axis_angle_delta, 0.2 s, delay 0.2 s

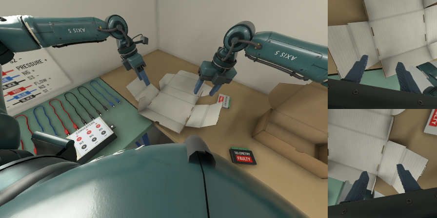R 474 -63 149, 1 16 -99, 22 -96 -15, 60. L 488 208 151, 3 -30 -95, -67 -71 20, 60. Base. Head 14 52. Camera 103 18 463, 60 15 -78, 24 -97 0

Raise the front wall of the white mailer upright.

right position: 4.1 4.0 -4.2; rotation: -0.16 -0.09 0.98 40.9
left position: -7.0 -6.3 -2.3; rotation: -0.21 -0.52 -0.83 40.4
base: 0.0 0.0 0.0
